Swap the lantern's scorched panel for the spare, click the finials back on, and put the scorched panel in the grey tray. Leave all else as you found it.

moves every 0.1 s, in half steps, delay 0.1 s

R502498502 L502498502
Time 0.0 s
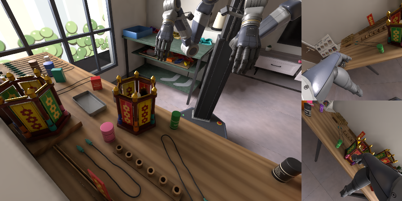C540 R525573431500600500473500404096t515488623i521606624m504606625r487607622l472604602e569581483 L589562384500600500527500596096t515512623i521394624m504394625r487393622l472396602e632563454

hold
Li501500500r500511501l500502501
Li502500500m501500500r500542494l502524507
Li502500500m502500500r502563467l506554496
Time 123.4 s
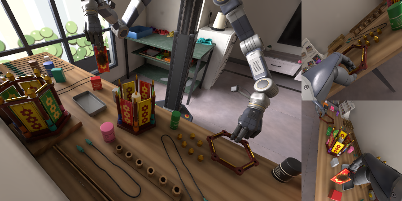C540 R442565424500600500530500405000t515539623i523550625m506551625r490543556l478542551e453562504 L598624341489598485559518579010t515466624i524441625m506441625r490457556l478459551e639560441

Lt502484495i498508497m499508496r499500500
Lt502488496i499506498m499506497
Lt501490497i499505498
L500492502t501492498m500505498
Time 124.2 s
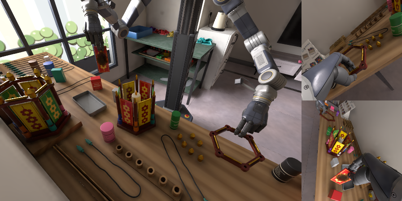C540 R442565424500600500530500405000t515539623i523550625m506551625r490543556l478542551e453562504 L598614341490599488559516579011t515467624i523440625m506441625r490457556l478459551e643555440

L490390508
L477392513500498500500t501481494i498510497
L455404520t501482494i498509497m498510496
L435420529500498500500t501483494m498509496e511468480
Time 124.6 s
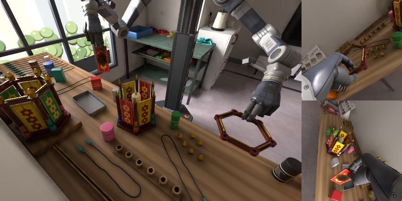C540 R442565424500600500530500405000t515539623i523550625m506551625r490543556l478542551e453562504 L596591342491599487558516580011t515467624i524441625m507441625r490457556l478459551e650547439

L416442538502498500500t501487496i499507498m499508497
L406462544502496500500t501489497i499506498m500507497
L400478546t501491497i499505498m500506497
L398484548502496500500t501493498m500505497e470506463
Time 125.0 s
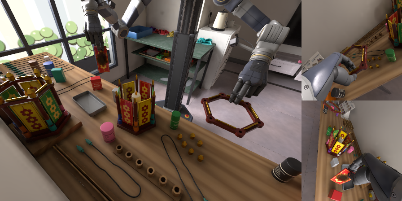C540 R442565424500600500530500405000t515539623i523550625m506551625r490543556l478542551e452562504 L579578350491599488557515581012t515467624i523440625m506441626r490457556l478459551e650542434

L400488548502496500500t500494498i500504499m499505498e462506456
L400488548500496500500t501490498i500505499m499506498e454508454
L400488548502496500500t501484495i499508497m499508496e444508450
L400486546502496500500t501482494i498509496m500510495e436506445
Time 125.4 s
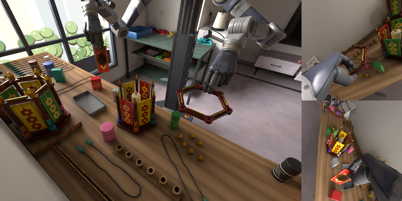C540 R442565424500600500530500405000t515539623i523550625m506551625r490543556l478542551e453562504 L557575360492599489555514583012t515468624i524440625m506441625r490457556l478459551e642544426

L400486546500496500500t501486495i499507497m500508496e428504445
L400488548500496500500t501488496i499506498m500507497e418498444
L398488548t501487496
L400486546502496500500t501484495i499508498m499509496
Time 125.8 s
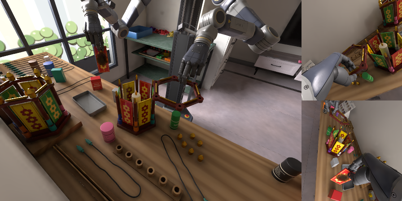C540 R442565424500600500530500405000t515539623i523550625m506551625r490543556l478542551e453562504 L535573370493599489552513584011t515467624i524441625m507441625r490457556l478459551e627545414

L400486546t502483494i499509497e400488456
L400488548500496500500t502483495e398480462
L402488548500496500500t501485495i498507497m499508496
L408494544t501486496i498507498
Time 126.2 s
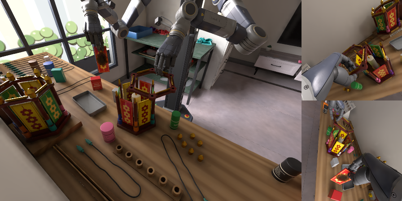C540 R442565424500600500530500405000t515539623i523550625m506551625r490543556l478542551e453562504 L513570380494599490550512586011t515467624i524441625m506441625r490457556l478459551e606543405

L435512531500498500500t501488496i499506498
L467526519t501487496m500507497
L492520508
hold
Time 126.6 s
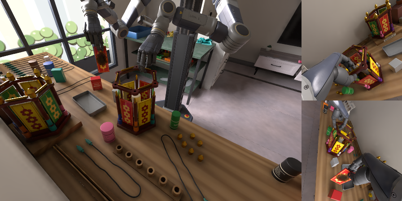C540 R441566424500600500530500405000t515539623i523550625m506551625r490543556l478542551e453562504 L498572387495599490548511587012t515467624i524441625m506441625r490457556l478459551e590542404

L504500500
Lt501488497
L500498502500500500500
hold
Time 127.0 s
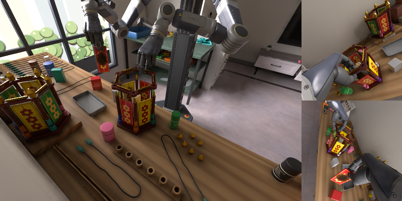C540 R442565424500600500530500405000t515539623i523550625m506551625r490543556l478542551e453562504 L498574387494599491548511587012t515467624i524441625m506441625r490457556l478459551e590543404

L502506500t501490497i499505498m499506497
L506520500496496502500t501492498i499504499e504506502
L506526500t501493498m500505498
L504524502t501492498
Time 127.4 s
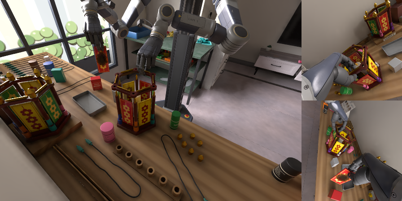C540 R442566424500600500530500405000t515539623i523550625m506551625r490543556l478542551e453562504 L498576387494599490547512587012t515468624i524441625m506441625r490457556l478459551e591544405

L502522502
L502522502498500502500t500493498
L504522502496500502500t500494499i499503499m499504498
L504524502494500504500t500495499r500500501l500500501
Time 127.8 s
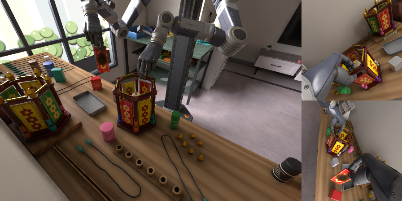C540 R442565424500600500530500405000t515539623i523550625m506551625r490543556l478542551e452562504 L498581387494599488546513588012t515468624i523441625m507441625r490457556l478459551e592546406

L502518502m500503498r500501502
L502508502t501495499i500502500l501501502
Li500502499m500502499r500501502
Lt501494498i500503499m500503499
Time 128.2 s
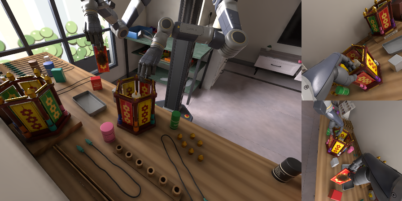C540 R442565424500600500530500405000t515539623i523550625m506551625r490543556l478542551e453562504 L498585387492599486546516587013t515468625i523440626m507441625r490458558l478459553e593549408

Lt500495499
Lt500498500i500501500m500502500
Lt500500501i499500500m499500500r500500499
Lt500501500i500498500m500498500
Lt500502500i500497500m500497500
Lt500504499i500496500m500496499
Lt500507500i500492500m500492500r500500502l500500501
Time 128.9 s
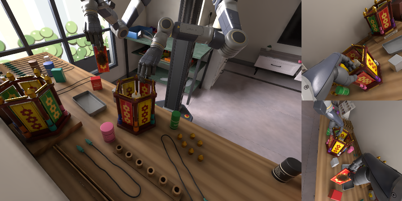C540 R442566424500600500530500405000t515539623i523550625m506551625r490543556l478542551e453562504 L498585387492599486546516587017t515470625i523438626m506439625r490459558l479460553e593549408

Lt500506500i500493500m500493500r500501504l500500503
Lt500503500r500501504
Lr500501505l500500503
Lr500501503
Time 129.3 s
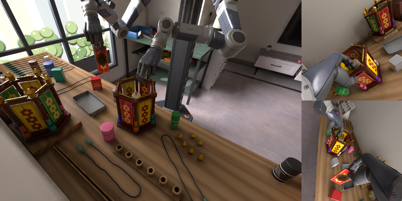C540 R442565424500600500530500405000t515539623i523550625m506551625r490543556l478542551e453562504 L498585387492599486546516587031t515476625i523431626m506431625r490459562l478460556e593549408

L502502502504500496500r500500502l500500502
L500510502512498493500r500500501
L500516500518498491500r500500501
L500522500518500491500r500500501l501501501e484490495
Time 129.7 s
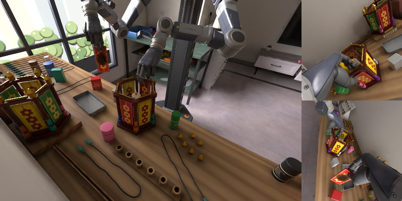C540 R442565424500600500530500405000t515539623i523550625m506551625r490543556l478542551e453562504 L498586387495599490546511588031t515476625i523430626m506431625r490460565l478460558e591548407

L500524500514500493500e488492497
L502520500
L502512502
L504506502
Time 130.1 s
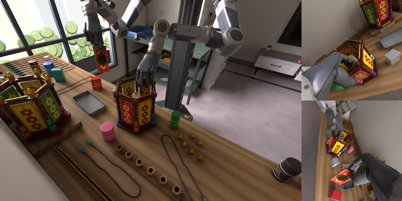C540 R442566424500600500530500405000t515539623i523550625m506551625r490543556l478542551e453562504 L498591387500600500546500589031t515476625i523430626m506431625r490460566l479461559e589547407

hold
hold
L502502502t500495500i500505500m500504500
L502498502t500488500i500512500m500512500
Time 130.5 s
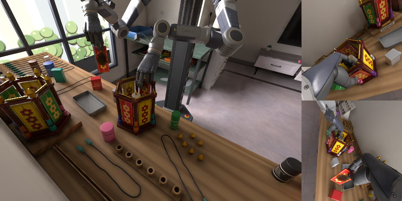C540 R442566424500600500530500405000t515539623i523550625m506551625r490543556l478542551e453562504 L498591387500600500546500589031t515476625i523430626m506431625r490460565l479461559e589547407

Lt501483496i500508498m500507498r500499500l500500499
Lt505463483i498518493m499517492r500499498l500500498
Lt508451466i496527486m498525485r500500497l501500497
Lt508455465i496526486m498524486r500500497
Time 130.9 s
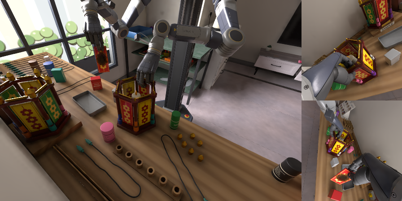C540 R442566424500600500530500405000t515539623i523550625m506551625r490543556l478542551e453562504 L498591387501600500546500589000t516457621i523443623m506443622r490459564l479461558e589547407

Li496525487m498522487r500500497l501499498
Lr500500497l500500498
Lt508459468i497523488m498520488l500500498
Lt507463474i497520490m498517490r500499497l500500498
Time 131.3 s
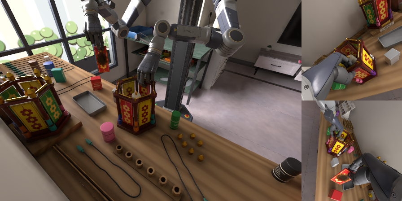C540 R442565424500600500530500405000t515539623i523550625m506551625r490543556l478542551e453561504 L498591387500600500546500589000t516457621i522445623m506445622r490459560l479460555e589548407

Lt505468480i498516492m499514492r500499497l500499498
Lt504474486i499513495m499510495l500499498
L500498498t502481491i498509497m497507497r500499498l500499498
Lt500487495i498505498m496504499
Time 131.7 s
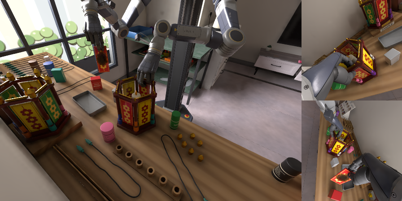C540 R442565424500600500530500405000t515539623i523550625m506551625r490543556l478542551e453561504 L498591387500600500546500589000t517458621i524444624m509444623r490459557l478459552e589548407

Lt500492497i499503499m499502499
Lt501497499i501501499m501501499
Lt501500500i501500500m501500500r500501501l500500501
Lt501501500i501498500m501498500
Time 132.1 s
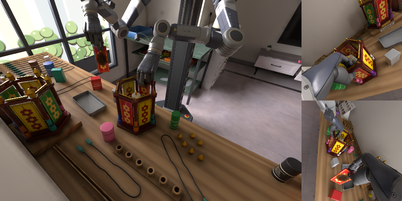C540 R442565424500600500530500405000t515539623i523550625m506551625r490543556l478542551e453561504 L498591387500600500546500589001t516459622i524444624m507443623r490458556l478459551e589548407

Lt500502499i500497500m501497500
Lt500503499i500496500m501496500
Lt499516501i500487501m501487501r500500502l501502502
Lt499517502i500488501m499487501r500501506l501502503
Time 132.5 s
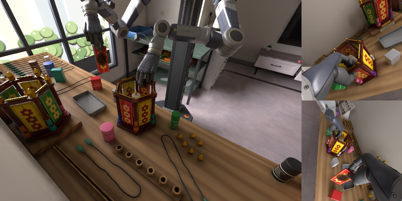C540 R442566424500600500530500405000t515539623i523550625m506551625r490543556l478542551e453562504 L498591387500600500546500589009t516463621i524439624m508439623r490459557l478459552e589548407

Lt499513502i500491501m499491501l500501502
Li499496500m498496501l500499504
Lr500500502
Lt500501501r500500502
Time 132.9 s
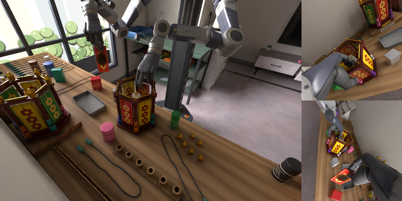C540 R442565424500600500530500405000t515539623i523550625m506551625r490543556l478542551e453562504 L498591387500600500546500589036t515479624i524428625m507427625r491460563l478460557e589547407

L502494502r500500502l500500502
L502474502r499500502
L504450500l500501501
L510434490r500500501
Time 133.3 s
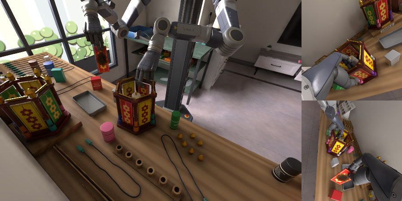C540 R442566424500600500530500405000t515539623i523550625m506551625r490543556l478542551e453562504 L498587387500600500546500589037t515479625i523427625m506427625r490460566l478460559e589547407

L523432477500498500500e511468480
L544456454500496500500e533476485
L563484431500494500500e552490494
L571498421500494500500e558498500
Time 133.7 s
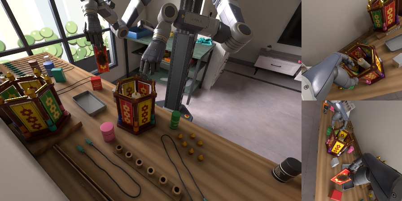C540 R441565424500600500530500405000t515539623i523550625m506551625r490543556l478542551e453562504 L504576379500600500544500590037t515479625i523427625m506427625r490460566l478461559e592542404

L574500419500494500500e556498502
L573498421500494500500e550498504
L571498423500494500500e546496506
L571498423498494500500e538492504
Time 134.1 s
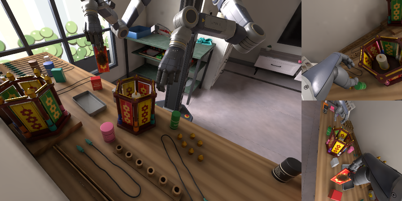C540 R442565424500600500530500405000t515539623i523550625m506551625r490543556l478542551e453562504 L520576361500600500540499592037t515479625i523427625m506427625r490460566l478461559e605541404

L571498421498494500500e534492503
L571498421500494500500e528492503
L571500421500494500500e522488501
L571502423500494500500e518486499
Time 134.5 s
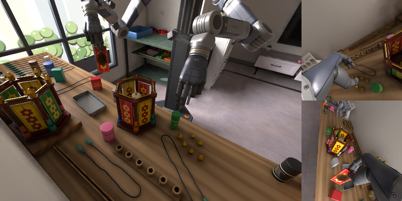C540 R442565424500600500530500405000t515539623i523550625m506551625r490543556l478542551e453562504 L535576344500600501536499593037t515479625i523427625m506427625r490460566l478461559e613539405

L569506423498494500500e512490499
L567520427498494500500e504496498
L561538433500494500500e496502500
L548564448500496500500e488512503
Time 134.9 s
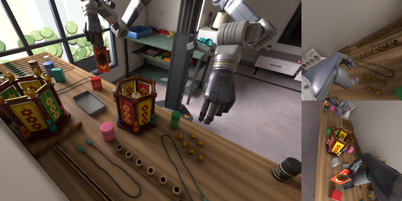C540 R442565424500600500530500405000t515539623i523550625m506551625r490543556l478542551e453562504 L549580327501600500532499595037t515479625i523427625m506427625r490460566l478461559e616537405

L534586463498496500500e484522507
L521598481
L508602494
L500604502
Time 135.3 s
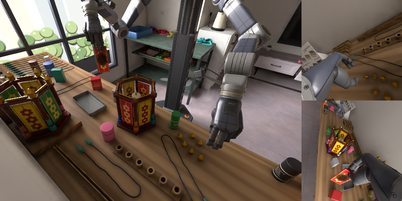C540 R442565424500600500530500405000t515539623i523550625m506551625r490543556l478542551e453562504 L556599319501600500530499595037t515479625i523427625m506427625r490460566l478461559e613541406

L500600504
L500580504
L500556504
L500526502
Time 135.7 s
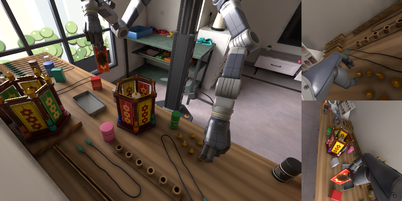C540 R442565424500600500530500405000t515539623i523550625m506551625r490543556l478542551e453562504 L556618319501600500530500595037t515479625i523427625m506427625r490460566l478461559e606548408

hold
L502498502
hold
L502502504t500495500i500503501m500503501
L500524506t500494500m500504501
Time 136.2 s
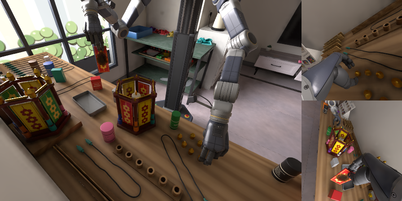C540 R442565424500600500530500405000t515539623i523550625m506551625r490543556l478542551e453562504 L556621319501600500530500595037t515479625i523427625m506427625r490460566l478461559e604549409

L498544506500500502500t500494500i500504500m500505500
L498538506t500495500i500506500m500506500
L500520504t500495500i500506500m500506500
Lt500495500i500505500m500506500
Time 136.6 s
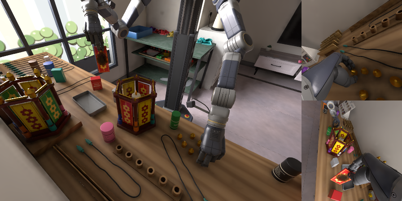C540 R442565424500600500530500405000t515539623i523550625m506551625r490543556l478542551e453562504 L556628320500600500530500595025t515472625i523432626m506433626r490460566l478461559e600551409

L502500504t500495500i500506500m500506500
Lt500495500i500506500m500506500
Lt500499500i500506500m500501500
Lt500496498i500501499m500503498
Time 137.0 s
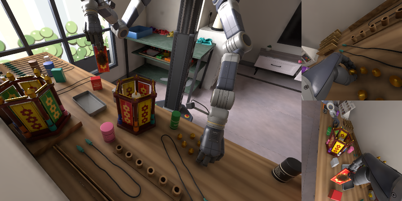C540 R442565424500600500530500405000t515539623i523550625m506551625r490543556l478542551e453562504 L556629320500600500530500595013t515468625i523440626m506439626r490460566l478461559e599551409

Lt500489496i499502498m500505497r500500498l501500499
Lt501488496i499503498m500506497r500500497l501500497
L500492502r500500497
L500474502r500500497l501500497e512488493
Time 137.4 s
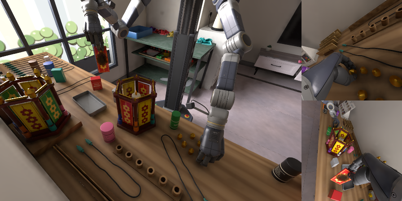C540 R442565424500600500530500405000t515539623i523550625m506551625r490543556l478542551e453562504 L556629320500600500530500595011t516466624i523441625m507439625r490460565l479461558e599551409

L502450502t500491498r500500497
L502430504r500500497l500500498
L502414504r500500497l500500498
L502402502
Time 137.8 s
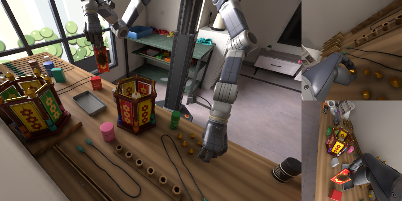C540 R442565424500600500530500405000t515539623i523550625m506551625r490543556l478542551e453562504 L556620320500600500530500595011t516466624i523441625m507440625r490460561l479461555e606549409

L500394502t500489497i500504499r500499497l500499498
L498390504t500488496i499505499m499507497e525462483
L494392508500502500500t501486495i499506498m499508497e519458481
L479400517502504500500r499499499l500499499e511462484
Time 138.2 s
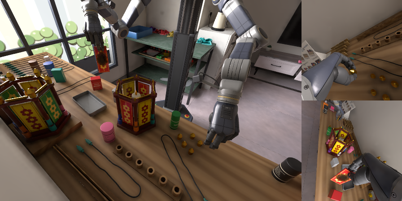C540 R442565424500600500530500405000t515539623i523550625m506551625r490543556l478542551e453562504 L555598320500600499530501595011t515466624i524441625m506440625r491460558l479460552e613543407

L461408530502508500500t500490496i499505498m500507497e499468484
L442428544500510500500t500492498i499504499m500506498r499499499l500499499e491476486
L428450553500512500500t500490497m500506497r500499499
L417474561500514500500t500491498m500506498r500498499
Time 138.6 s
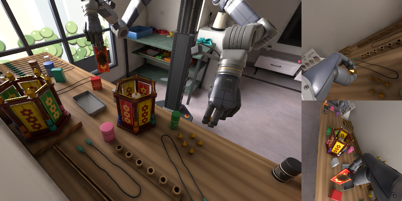C540 R442565424500600500530500405000t515539623i523550625m506551625r490543556l478542551e453562504 L548579325500600500535500594010t515466624i523441625m506440625r490459557l478459551e615536404

L413490564500516500500
L413498564502516500500e464498490
L413498562500516500500
L413498562500516500500
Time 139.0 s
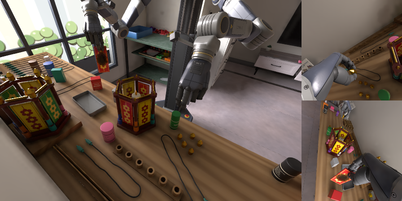C540 R442566424500600500530500405000t515539623i523550625m506551625r490543556l478542551e453562504 L529575339500600500545500589011t515466624i523441625m506440626r490457556l478458551e609536402

L413500564502516500500
L415498564500516500500e448496494
L415498564500516500500e446492494
L415498562500516502500e442492496
